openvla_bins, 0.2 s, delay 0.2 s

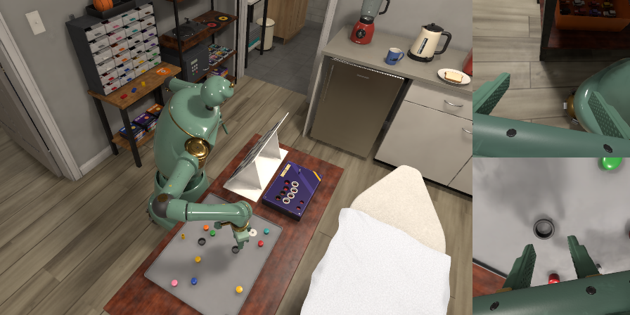R 8 351 1270, -3 71 71, -32 -68 66, 46. L -109 -145 2079, 43 87 23, -71 49 -51, 110. Base. Camera 1930, 3 -71 -71

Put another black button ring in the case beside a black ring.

127 129 128 128 128 128 106 128 128 128 128 128 128 255 128 128 128
